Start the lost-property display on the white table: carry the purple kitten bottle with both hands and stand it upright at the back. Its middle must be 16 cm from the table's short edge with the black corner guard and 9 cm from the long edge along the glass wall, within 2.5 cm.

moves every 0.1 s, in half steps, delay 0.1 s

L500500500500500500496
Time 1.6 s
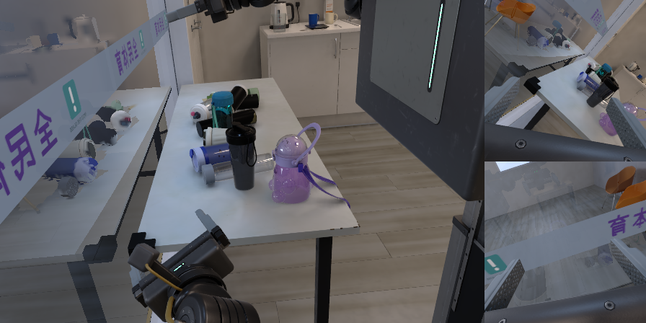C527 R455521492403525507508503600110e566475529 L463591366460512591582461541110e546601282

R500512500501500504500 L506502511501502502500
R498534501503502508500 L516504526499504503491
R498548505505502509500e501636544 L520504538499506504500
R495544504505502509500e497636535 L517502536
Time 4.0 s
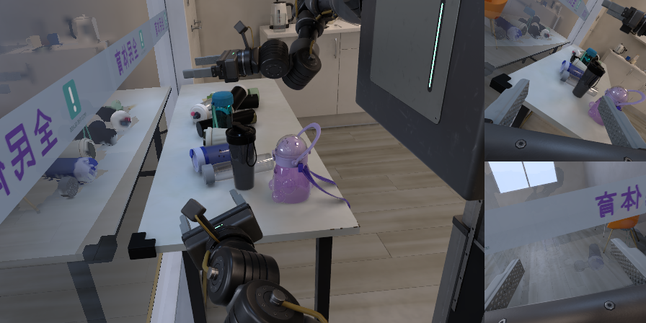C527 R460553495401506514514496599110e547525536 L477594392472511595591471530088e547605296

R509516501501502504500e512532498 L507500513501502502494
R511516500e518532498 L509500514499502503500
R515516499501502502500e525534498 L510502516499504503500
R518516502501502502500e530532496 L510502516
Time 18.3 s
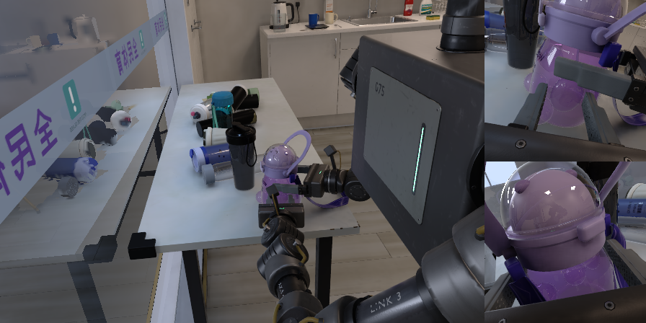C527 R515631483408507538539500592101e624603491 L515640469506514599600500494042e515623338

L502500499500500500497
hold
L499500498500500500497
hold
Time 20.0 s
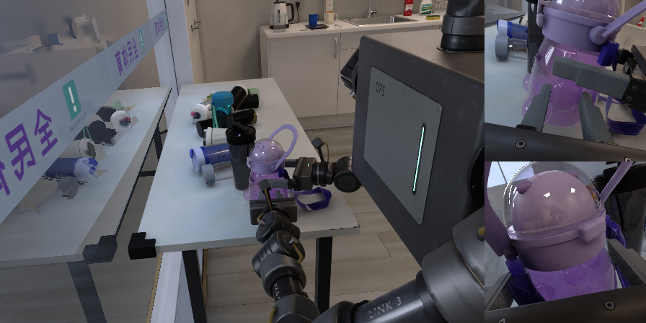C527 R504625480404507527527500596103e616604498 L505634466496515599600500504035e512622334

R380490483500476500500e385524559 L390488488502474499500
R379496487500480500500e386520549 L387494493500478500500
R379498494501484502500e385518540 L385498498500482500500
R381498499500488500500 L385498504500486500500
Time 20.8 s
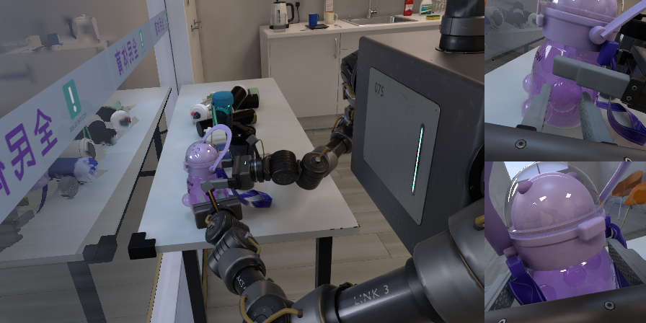C527 R461623477400507505505501600103e576610515 L465632464474514596596499526035e505614338

R453498506 L455498510
R472498504 L470498506
R487500500 L486498503
R496500499
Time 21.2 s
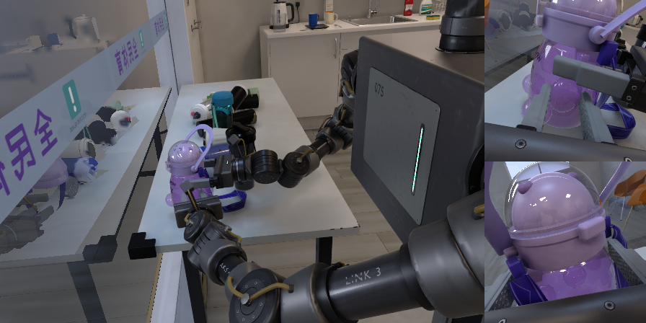C527 R451623479400507504504501600103e568611515 L455632465474514595596499527035e502608344

hold
hold
L501498502
L501498502501498502500
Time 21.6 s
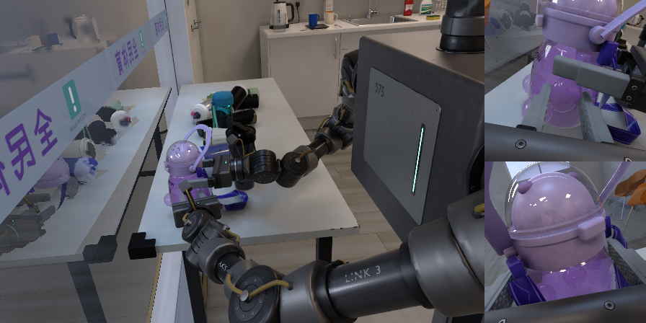C527 R450623479400507504504501600103e568611515 L454632465474515595596500527035e502608344

hold
hold
L500498500500498500500
R501498497
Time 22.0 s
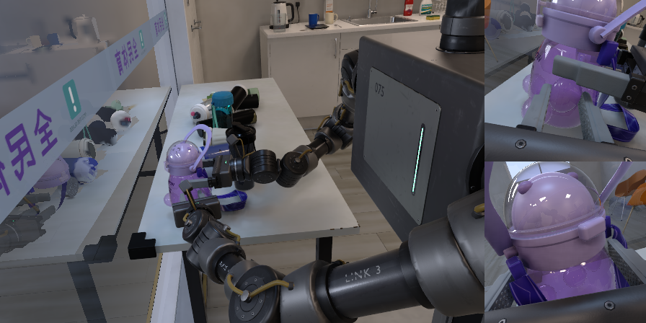C527 R450623479400507504504501600103e568611515 L454632466473514595596500527035e502608344

hold
Re497508503 Le495506498
Re496512506 Le492512496
Re494518508 L499498503e489520493
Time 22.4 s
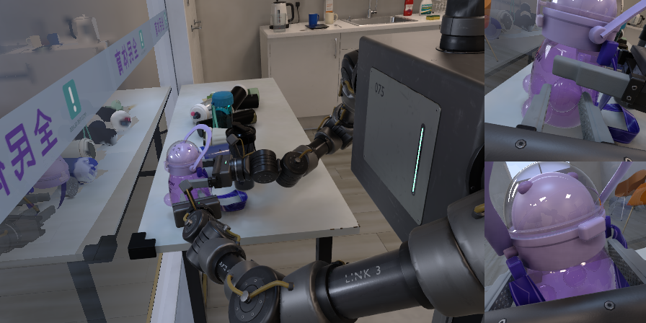C527 R450623479400507504504500600103e567611515 L455632465473514595596500527035e501608344

Re494520508 Le489522493
Re493524511 L500496500e488528491
Re491526512 Le488530491
Re492528513 Le487532492
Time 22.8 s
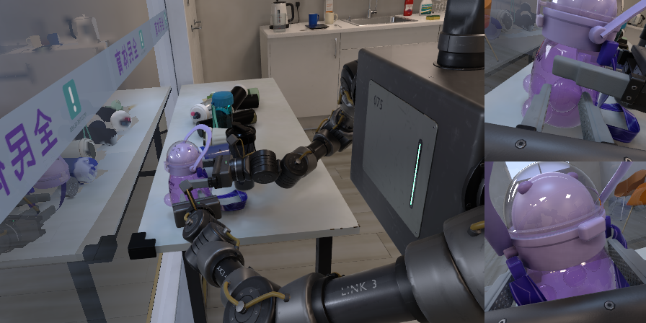C527 R450623479400507504504500600103e566614518 L454632465473515595596500527035e499612342

Re490528514 Le485530495
Re489526517 Le485530495
Re488524515 Le485530495
Re486524515 Le486530496
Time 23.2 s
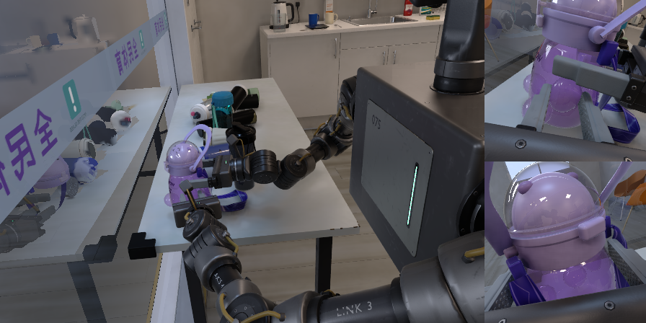C527 R450623479400507505505501600103e565619520 L454632465473515595596500528035e497618341

Re486522515 Le487528498
Re486522515 Le487528498
Re488518515 Le487524500
Re489514512 Le489520500
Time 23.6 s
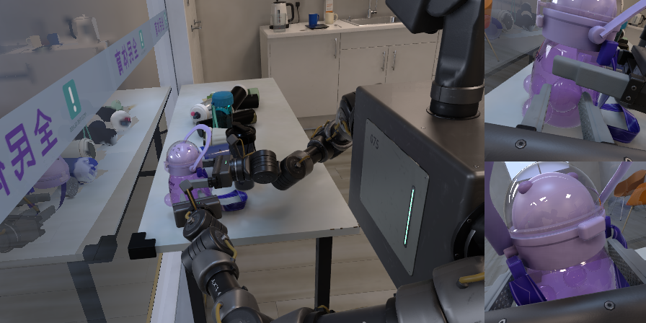C527 R450623479400507505505501600102e562623523 L454632465472515595596500528035e494624340

R499498498e491510510 L501498502e492514501
R501500497e494506506 Le496510501
Re497504503
hold
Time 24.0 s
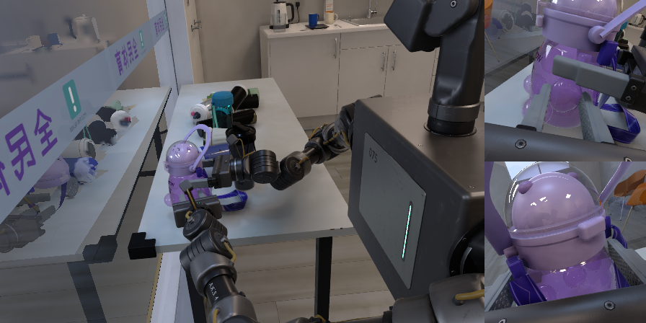C527 R450623479400507505505501600102e560625525 L454632465472515595596500528035e492627339

hold
hold
hold
hold
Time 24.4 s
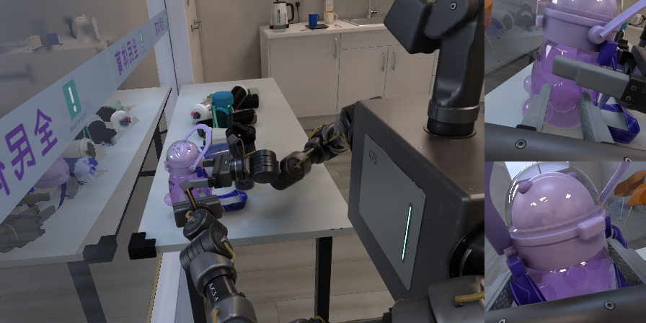C527 R450623479400507505505500600102e560625526 L454632465472515595596500528035e492627339

hold
hold
Le488482496
Le478466493
Le472456493
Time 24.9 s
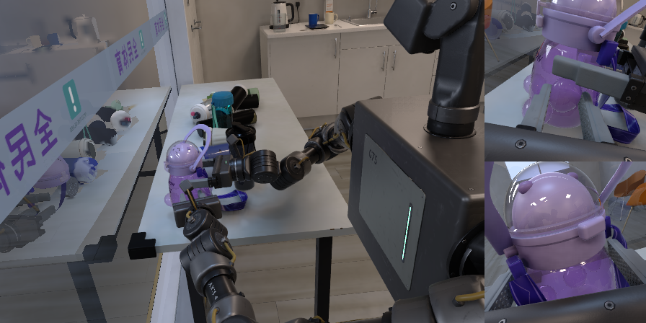C527 R450623479400507505505500600102e560625526 L454632466472515595596500528035e492626339

R499500498 Le475458496
R492500501 L491500503
R480500503502498499500 L481500507
R463506509 L464506513500498500500
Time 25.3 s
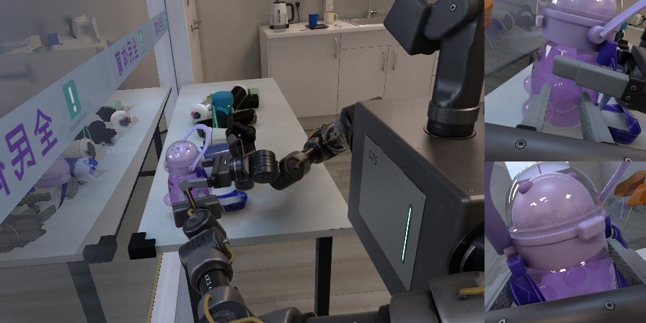C527 R449623479400507505505500600102e560625526 L453632466472514595596500528035e487619338

R447512512500496500500 L448510516500496500500
R443520514500496500500 L445518517
R447526512500496500500 L448524516500496500500
R463530509 L463528511501496502500
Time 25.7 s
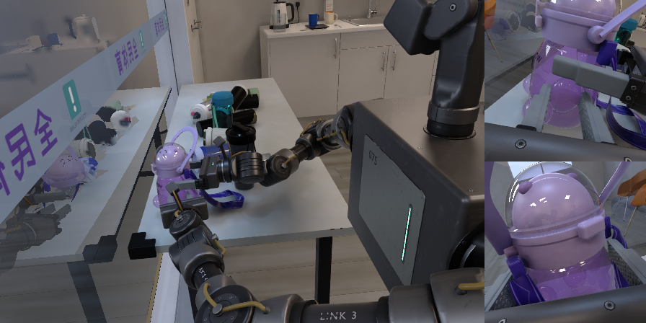C527 R440626482400507502502500600102e554622527 L444635468471515595596500529035e488617343

R476528504 L477526508
R490524501 L489522504
R496518499 L494516502
L497510503
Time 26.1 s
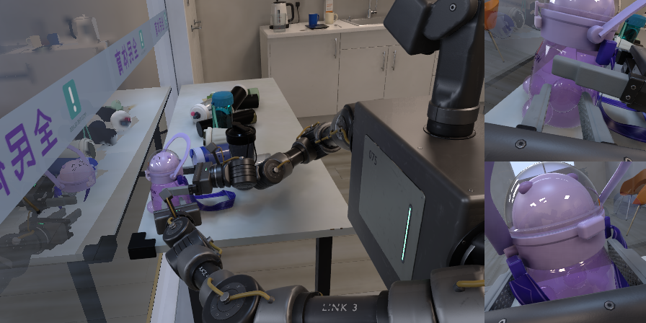C527 R435630483400507501501500600102e552624526 L440639470470514594595500530035e491617349

hold
R499506498499500498500 L499504503
L498504501499496498500
R499506498
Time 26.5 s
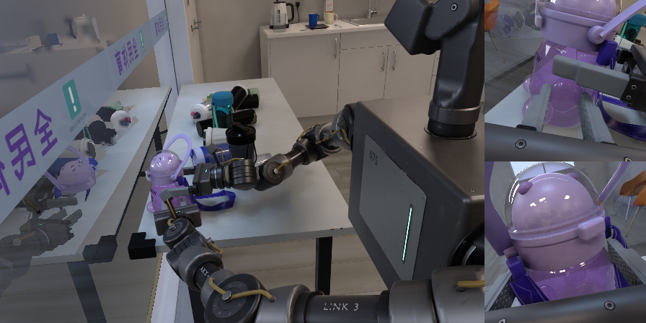C527 R435631483400506501501499600102e552625525 L440640470470514594595501530035e491618350

L498502501499498498500
hold
hold
R499506498499500498510 L498502501499498498525
hold
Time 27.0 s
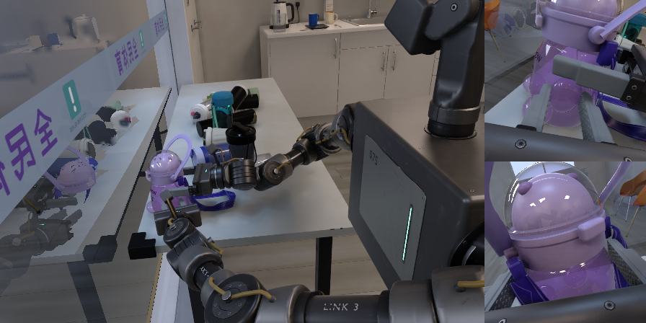C527 R435631483400506501501500600102e552625525 L440640470470514594595501531035e491618350

hold
L501502502
hold
hold
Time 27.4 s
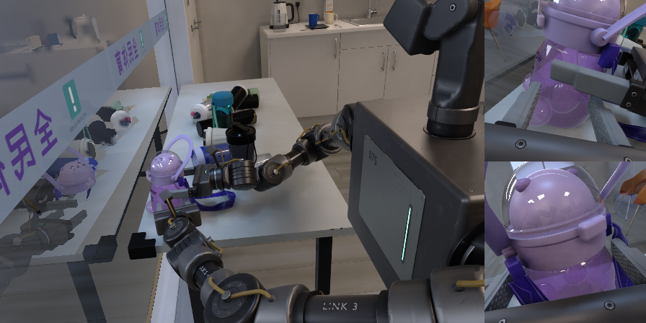C527 R435632483400507501501500600110e552626525 L440640470469515594595500531060e491618350

R508496499 L502498493
R527494499500502500500 L506496481
R552492498500508500500 L510492463
R579490496500514500500 L517488445
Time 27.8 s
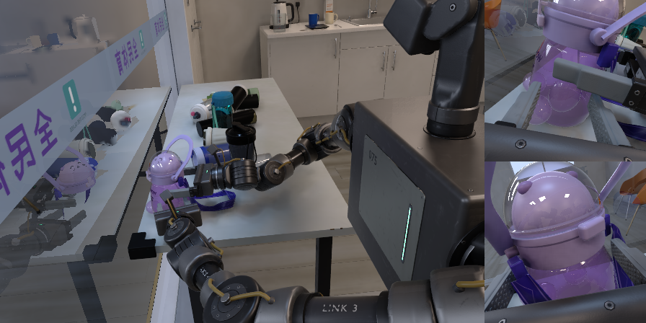C527 R437631483400507501501500600110e553625526 L440640469469515594595500531060e491618348

R593490493500518500500 L520486436
R593488493500518500500 L520484438
R577490496500514500500 L516486450
R552490498500510500500 L511488466
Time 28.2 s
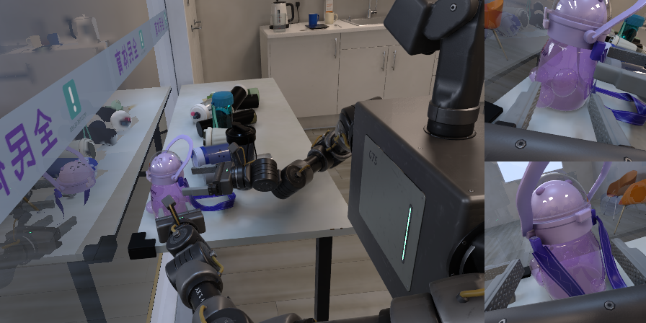C527 R452629481401507511511500599110e564633521 L444638458469515594595500532060e487620334

R530494500 L506494481
R513498500
R504500501
hold
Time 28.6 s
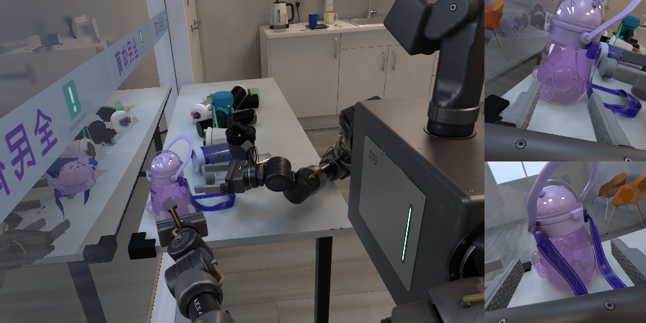C527 R460628481401507515515500599110e570638517 L445636453469515594595500531060e486620328

hold
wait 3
L500502500
hold
hold
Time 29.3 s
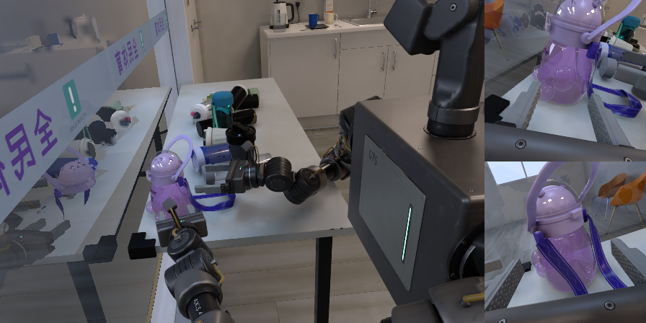C527 R460628481401507515515500599110e571638516 L445636453469515594595500531060e486620328

hold
hold
hold
hold
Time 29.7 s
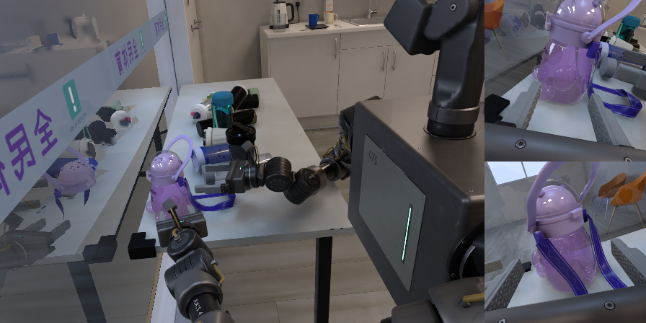C527 R460628481401507515515500599110e571638516 L445636453469515594595500531060e486621328

hold
hold
hold
hold
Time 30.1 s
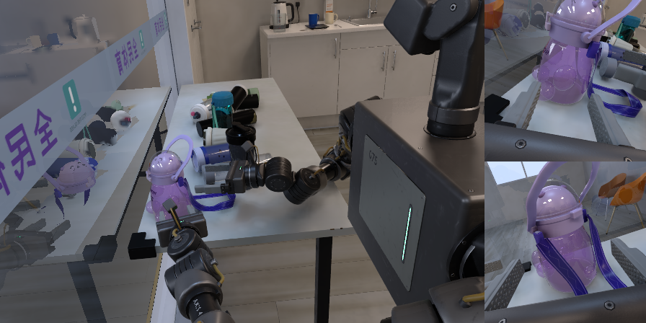C527 R460628481401507515515500599110e571638516 L445636453469515594595500531060e486621328

done
